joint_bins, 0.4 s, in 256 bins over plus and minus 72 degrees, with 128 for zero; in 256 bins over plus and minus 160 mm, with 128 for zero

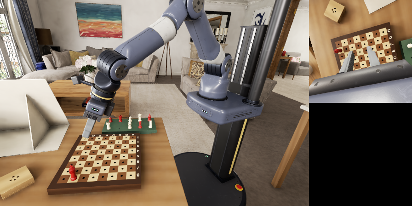R joints -17 58 60 -20 43 45, 700 137 907, 39 -12 -91, -29 -96 1, 36. Torso joints 520. Base. Camera 683 601 1182, -38 -84 -39, -92 40 4

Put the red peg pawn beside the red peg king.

143 117 153 132 112 113 83 128 128 128 128
